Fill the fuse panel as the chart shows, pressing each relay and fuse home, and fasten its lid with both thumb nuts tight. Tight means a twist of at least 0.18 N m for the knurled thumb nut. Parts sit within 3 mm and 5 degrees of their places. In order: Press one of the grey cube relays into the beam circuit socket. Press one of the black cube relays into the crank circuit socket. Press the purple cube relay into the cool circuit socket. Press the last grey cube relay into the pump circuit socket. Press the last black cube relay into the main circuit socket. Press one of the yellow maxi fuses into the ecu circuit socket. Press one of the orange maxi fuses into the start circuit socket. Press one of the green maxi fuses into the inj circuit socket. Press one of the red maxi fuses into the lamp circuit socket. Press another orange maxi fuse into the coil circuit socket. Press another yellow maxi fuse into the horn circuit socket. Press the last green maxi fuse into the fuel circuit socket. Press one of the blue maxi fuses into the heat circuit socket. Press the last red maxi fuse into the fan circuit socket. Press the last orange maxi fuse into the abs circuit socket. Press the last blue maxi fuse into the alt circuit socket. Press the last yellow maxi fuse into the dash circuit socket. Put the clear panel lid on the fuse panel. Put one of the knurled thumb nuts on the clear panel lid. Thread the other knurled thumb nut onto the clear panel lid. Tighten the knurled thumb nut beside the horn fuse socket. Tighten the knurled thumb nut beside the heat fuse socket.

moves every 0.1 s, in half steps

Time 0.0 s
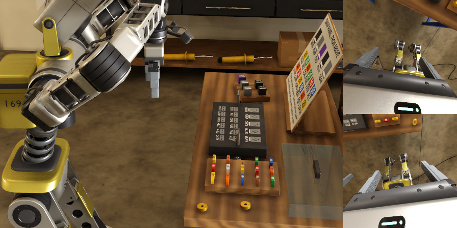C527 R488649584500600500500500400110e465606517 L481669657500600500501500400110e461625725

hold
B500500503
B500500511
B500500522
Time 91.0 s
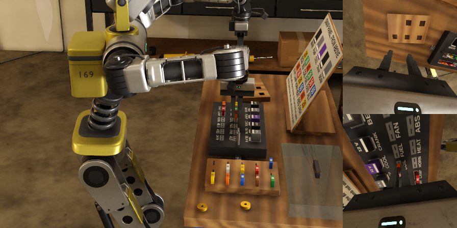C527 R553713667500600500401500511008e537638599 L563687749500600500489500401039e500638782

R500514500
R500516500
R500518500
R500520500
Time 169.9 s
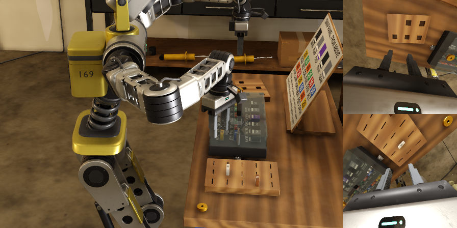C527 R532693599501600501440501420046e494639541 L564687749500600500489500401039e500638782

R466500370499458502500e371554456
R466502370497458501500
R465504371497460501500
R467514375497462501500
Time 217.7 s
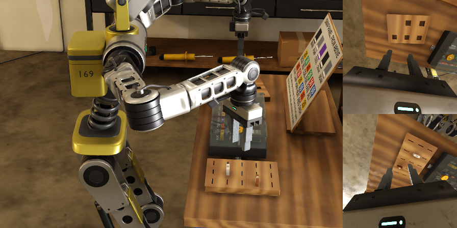C527 R545688574500600500451500587042e484642537 L564687748500600500489500401042e501638782

done
